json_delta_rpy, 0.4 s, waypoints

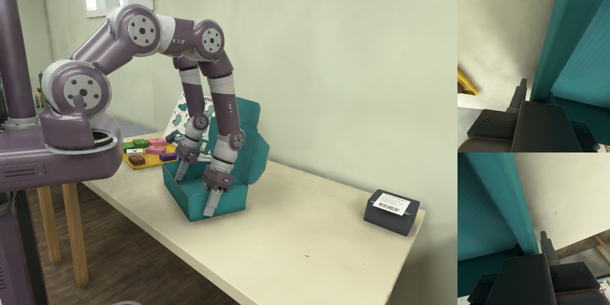R 360 -139 31, -35 -7 -93, -1 -100 8, 29. L 360 134 31, -35 8 -93, 0 -100 -9, 29. Base. Camera 64 -799 451, 46 83 -32, 88 -46 5

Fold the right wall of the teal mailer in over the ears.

{"right": {"position": {"x": -1.1, "y": -10.0, "z": -2.0}, "rotation": {"roll": -1.6, "pitch": 0.5, "yaw": 0.0}, "grip": 0.30}, "left": {"position": {"x": -1.6, "y": 7.7, "z": -1.6}, "rotation": {"roll": 1.7, "pitch": 0.8, "yaw": 0.3}}, "base": {"forward": 0.0, "left": 0.1, "turn_left": 0.0}}
